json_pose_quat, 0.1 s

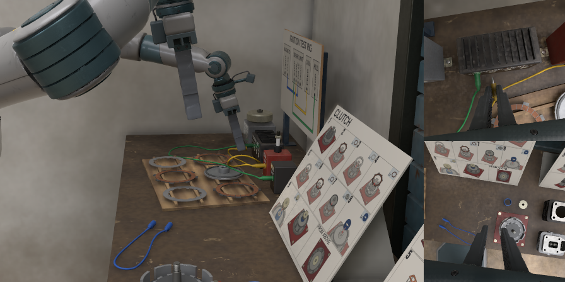R 476 -349 329, 17 -3 -99, -16 -99 0, 28. L 796 368 46, 28 -4 -96, -16 -99 0, 10. Base. Camera 232 -1372 561, 25 93 -26, 97 -26 1
{"right": {"position": [0.476, -0.349, 0.329], "rotation": [0.008, 0.993, -0.080, 0.085], "gripper": 0.028}, "left": {"position": [0.796, 0.368, 0.046], "rotation": [0.011, 0.986, -0.080, 0.143], "gripper": 0.010}, "base": [0.000, 0.000, 0.000]}

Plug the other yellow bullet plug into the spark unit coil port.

{"right": {"position": [0.476, -0.349, 0.328]}, "left": {"position": [0.797, 0.367, 0.046], "rotation": [0.012, 0.987, -0.080, 0.141], "gripper": 0.000}}
